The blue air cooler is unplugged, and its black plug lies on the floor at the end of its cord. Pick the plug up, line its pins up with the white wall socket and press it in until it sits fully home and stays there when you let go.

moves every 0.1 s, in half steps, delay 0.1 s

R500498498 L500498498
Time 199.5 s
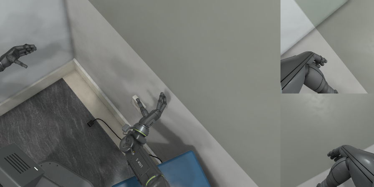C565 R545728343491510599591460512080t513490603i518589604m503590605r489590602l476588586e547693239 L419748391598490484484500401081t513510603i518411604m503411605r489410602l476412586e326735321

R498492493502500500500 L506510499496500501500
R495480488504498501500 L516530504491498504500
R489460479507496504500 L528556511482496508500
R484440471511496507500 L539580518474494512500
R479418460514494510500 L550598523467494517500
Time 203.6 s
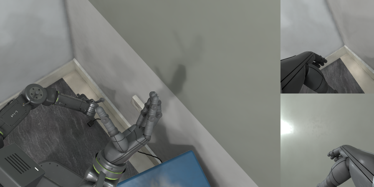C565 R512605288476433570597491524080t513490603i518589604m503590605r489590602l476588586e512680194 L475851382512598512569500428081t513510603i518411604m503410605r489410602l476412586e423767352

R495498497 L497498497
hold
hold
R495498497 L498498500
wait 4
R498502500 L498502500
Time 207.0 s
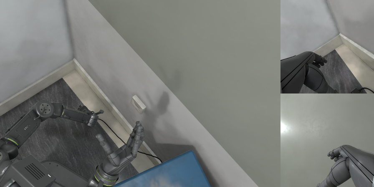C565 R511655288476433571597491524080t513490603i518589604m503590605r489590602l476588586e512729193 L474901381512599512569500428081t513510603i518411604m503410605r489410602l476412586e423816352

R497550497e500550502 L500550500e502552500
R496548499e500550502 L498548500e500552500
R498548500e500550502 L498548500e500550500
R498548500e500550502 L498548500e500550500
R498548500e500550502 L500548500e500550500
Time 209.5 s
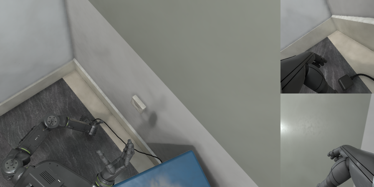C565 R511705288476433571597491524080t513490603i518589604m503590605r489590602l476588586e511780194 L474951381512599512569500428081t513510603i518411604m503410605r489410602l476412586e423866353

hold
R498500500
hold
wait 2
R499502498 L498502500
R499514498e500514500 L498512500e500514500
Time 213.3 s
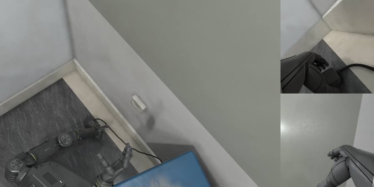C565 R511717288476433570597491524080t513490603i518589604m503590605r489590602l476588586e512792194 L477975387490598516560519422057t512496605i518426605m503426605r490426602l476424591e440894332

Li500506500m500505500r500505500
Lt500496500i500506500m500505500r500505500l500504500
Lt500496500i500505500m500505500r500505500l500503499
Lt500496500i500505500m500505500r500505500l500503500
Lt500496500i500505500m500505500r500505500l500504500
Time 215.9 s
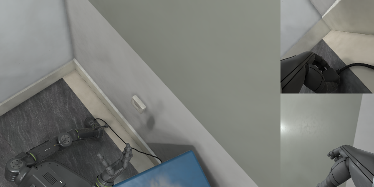C565 R511717288476433570597491524080t513490603i518589604m503590605r489590602l476588586e512792194 L477974387490598514558517420034t514485604i518438605m503439605r490442602l477443592e439892335

L510448500481532503500e445458573
L513438499479538503500e447448571
L517434498477540503500e460440560
L522432495477542503500
L526432494479544503500
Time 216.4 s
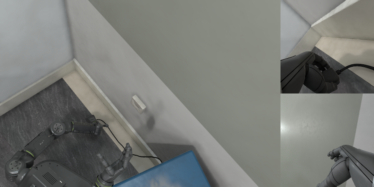C565 R511717288476433570597491524080t513490603i518589604m503590605r489590602l476588586e512792194 L481962387490599502534505406034t513485604i518438605m503439605r490441602l477443592e429881349

L531432493481544503500
L532432494483544504500
L537432491484546504500
L538432489487546503500
L540432487489546503500e497452514
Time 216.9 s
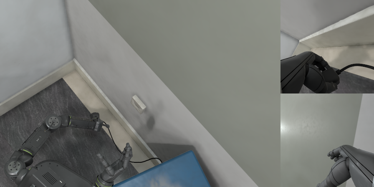C565 R511717288476433570597491524080t513490603i518589604m503590605r489590602l476588586e512792194 L488948384486599494501494400034t513485604i518438605m503439605r490441602l477443592e425872354

L540430489489546501500
L540430487489546501500
L538430487491546502500
L536430486494548501500
L534430488496548501500
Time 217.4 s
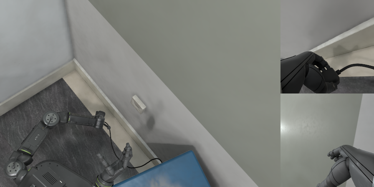C565 R511717288476433570597491524080t513490603i518589604m503590605r489590602l476588586e512792194 L496933382481598493467487406034t513485604i518438605m503439605r490441602l477443592e424862356

L532430487498548501500t500462485i499523493m501512497
L532430487500548502500e499460504
L530430487500548500500e495462505
L528430486502546499500e495462505
L524432485502546499500e493468504
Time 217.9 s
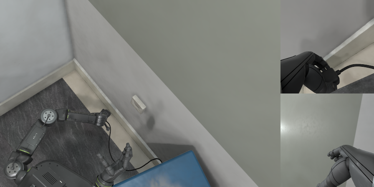C565 R511717288476433570597491524080t513490603i518589604m503590605r489590602l476588586e512793194 L503919379479598500437486424034t512485604i517438605m503439605r489441602l477443592e423854358

L524430485504546499500e489468503
L525430483506548499500e491468502
L525430483509548498500e491470502
L522430485509546498500e494468501
L522428485511546499500
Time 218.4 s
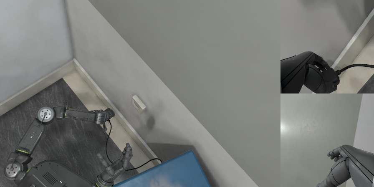C565 R511717288476433570597491524080t513490603i518589604m503590605r489590602l476588586e512792194 L508904376482598512414490449034t512485604i517438605m503439605r489441602l477443592e421847358

L522428485513546497500
L521428482515546498500
L521430481516544496500
L519430480516544496500
L519430482517544496500
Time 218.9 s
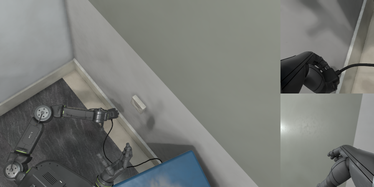C565 R511717288476433570597491524080t513490603i518589604m503590605r489590602l476588586e512793194 L513889373490596527402496480034t512485604i517438605m503439605r489441602l477443592e420841358

L519430482520544495500e497470497
L519430482520542495500
L517430482520542495500
L517430482522540495500
L517430480524540494500
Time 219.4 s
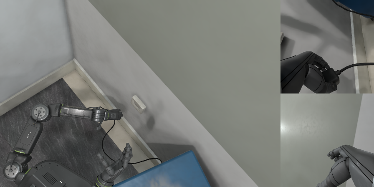C565 R511717288476433570597491524080t513490603i518589604m503590605r489590602l476588586e512792194 L518874370504591542401500511034t512485604i517438605m503439605r489441602l477443592e419836357

L517430480524540494500
L515430479524540494500
L515430479527540492500
L515432479529538493500
L515432479529536491500e499478494
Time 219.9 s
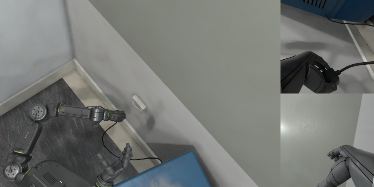C565 R511717288476433570597491524080t513490603i518589604m503590605r489590602l476588586e512792194 L522859366523580555408499540034t512485604i517438605m503439605r489441602l477443592e418832357

L514432479529536491500e499476494
L514430479529536491500
L514432479531536491500
L514432479531534489500
L514434479531534489500
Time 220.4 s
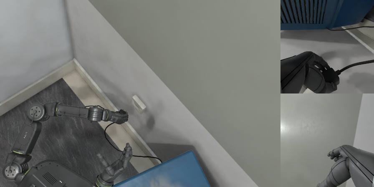C565 R511717288476433570597491524080t513490603i518589604m503590605r489590602l476588586e512792194 L526845362544565562422494562034t512485604i517438605m503439605r489441602l477443592e418828355

L511440480527530490500
L510448484525526492500
L507460487518520494500
L506472491513514497500
L503484495507508498500
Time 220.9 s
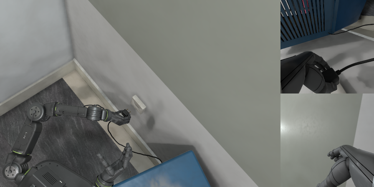C565 R511717288476433570597491524080t513490603i518589604m503590605r489590602l476588586e512792194 L529834359558552563433486573034t512485604i517438605m503439605r489441602l477443592e419827355

L500492498
hold
hold
hold
L514500512
L529500526500502498500
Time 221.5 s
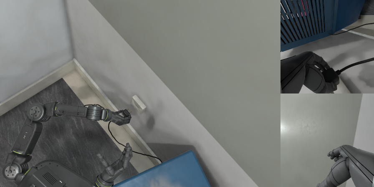C565 R511717288476433570597491524080t513490603i518589604m503590605r489590602l476588586e512792194 L530833359560550562434486574034t512485604i517438605m503439605r489441602l477443592e419827354

L539502534
L536500531500502498500
L524498520
hold
hold
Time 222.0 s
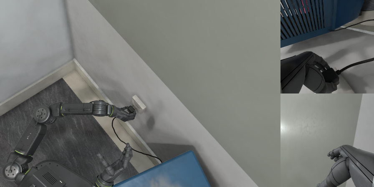C565 R511717288476433571597491524080t513490603i518589604m503590605r489590602l476588586e512792194 L536834364561550562435486575034t512485604i517438605m503439605r489441602l477443592e426830352

L498498500
hold
hold
hold
hold
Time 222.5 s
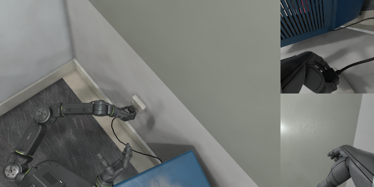C565 R511717288476433570597491524080t513490603i518589604m503590605r489590602l476588586e512792194 L536834364561550562435486575034t512485604i517438605m503439605r489441602l477443592e426830352

L501498502498504500500
L503498505498506500500
L505498505
L507498506
L507496506
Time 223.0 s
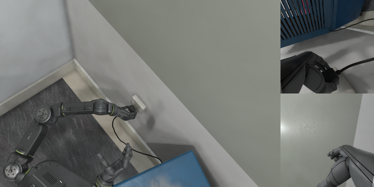C565 R511717288476433570597491524080t513490603i518589604m503590605r489590602l476588586e512792194 L538833365563550560437487577034t512485604i517438605m503439605r489441602l477443592e427831352

L508498508
L508498508
L508498508500500500500
hold
hold
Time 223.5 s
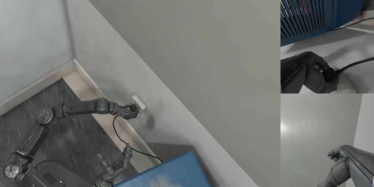C565 R511717288476433570597491524080t513490603i518589604m503590605r489590602l476588586e512792194 L539833367562551559437487577034t512485604i517438605m503439605r490441602l477443592e430831351

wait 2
L501498502
L505498505
L506498508
L508498508
L510498511
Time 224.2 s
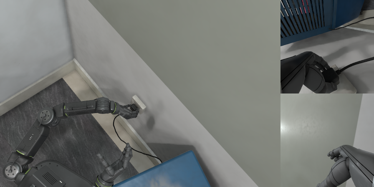C565 R511717288476433570597491524080t513490603i518589604m503590605r489590602l476588586e512792194 L540833367562551559437487577034t512485604i517438605m503439605r490441602l477443592e431831350

L512500511
L511500513
L511500513
L511500513
L515500514t504461484i500522494r500505499
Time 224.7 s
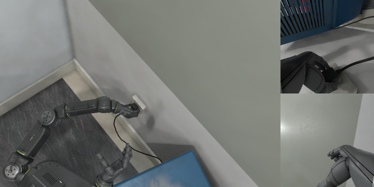C565 R511717288476433570597491524080t513490603i518589604m503590605r489590602l476588586e512792194 L541833368562551559438487577034t513485604i517438605m504439605r490441602l477443592e433831349

L515500516
hold
L511502513
L508504510
L506504508
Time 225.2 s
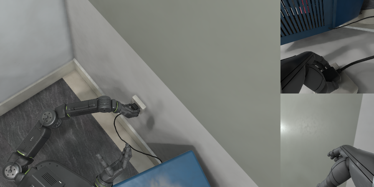C565 R511717287476433570597491524080t513490603i518589604m503590605r489590602l476588586e512792194 L542833368563551559438486577033t516485604i520438605m504440605r491441602l477443592e434831349

L503504505e498494500
L503502505
hold
hold
L505502505
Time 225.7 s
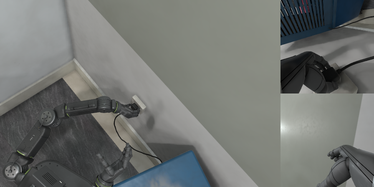C565 R511717288476433570597491524080t513490603i518589604m503590605r489590602l476588586e512793194 L541833368563551559438487577034t515485604i519438605m504439605r490441602l477443592e433830349

hold
R500500500
hold
L500502502
L495502497
L495502497
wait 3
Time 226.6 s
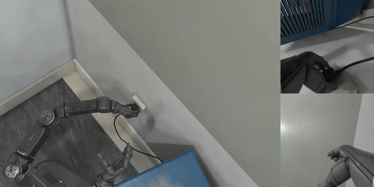C565 R511718288476433570597491524080t513490603i518589604m503590605r489590602l476588586e512793194 L541833368563551559437487577034t514485604i519438605m503439606r489441602l477443592e432830350

L498498500
hold
hold
Lt505462484r500507498
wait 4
Lt503472492i499516496m500509497r501505499
Lt501491498i500505499m500503499r500501500
Lt500501500i500499500m500499500r500499500l500499500
Lt500501500i500499500m500499500r500499500l500498500
Lt500501500i500498500m500498500r500498500l500497500
Lt500501500i500498500m500498500r500498500l500497500
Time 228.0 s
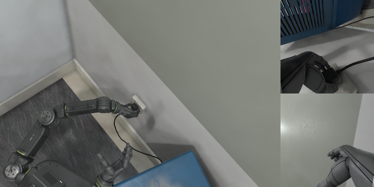C565 R511718288476433570597491524080t513490603i518589604m503590605r489590602l476588586e512793194 L541833368562551560437487577039t514487604i518435606m503436606r489438603l477441592e432830350

Lt500506500i500494500m500494500r500494500l500492500
Lt500509500i500490500m500490500r500489499l500485500
Lt499507500i499492500m500493500l501489500
Lt499502500i499498500
L497498497l500498500
L486494488
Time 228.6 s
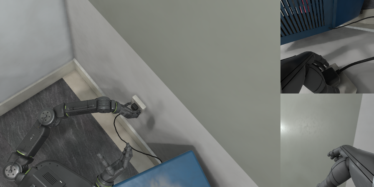C565 R511718288476433570597491524080t513490603i518589604m503590605r489590602l476588586e512793194 L541833368562551560437487577055t513495605i518426606m503428606r489427602l477427592e432830350

L475490477t500503500i500497500m500496500r500496500l500495499
L459484465t500506500i500494500m500494500r500494500l500495498
L451482457t500505500
L447482454
L451482457
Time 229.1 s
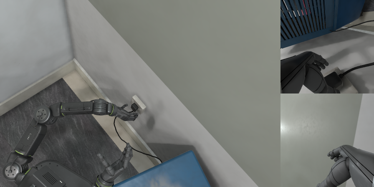C565 R511717288476433570597491524080t513490603i518589604m503590605r489590602l476588586e512793194 L534831362562550560437487577065t513499605i518422606m503422606r489422602l477423591e423828353

L461484466
L471488476e474486504
L483494486e485488501
hold
hold
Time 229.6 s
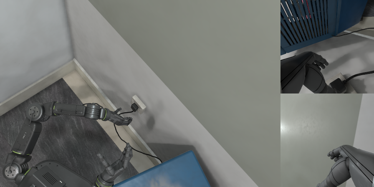C565 R511717288476433570597491524080t513490603i518589604m503590605r489590602l476588586e512793194 L528828356562550560437487577066t513500605i518421606m503422606r489421602l477423591e417825354

hold
hold
hold
hold
L498498500
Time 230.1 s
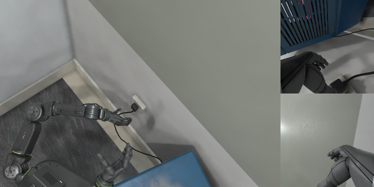C565 R511718288476433570597491524080t513490603i518589604m503590605r489590602l476588586e512793194 L528829356562551560437487577066t513500605i518421606m503422606r489421602l477423591e417825354

hold
hold
hold
hold
hold
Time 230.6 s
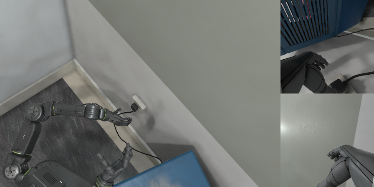C565 R511718288476433570597491524080t513490603i518589604m503590605r489590602l476588586e512793194 L528828356562551560437487577066t513500605i518421606m503422606r489421602l477423591e417825354

done
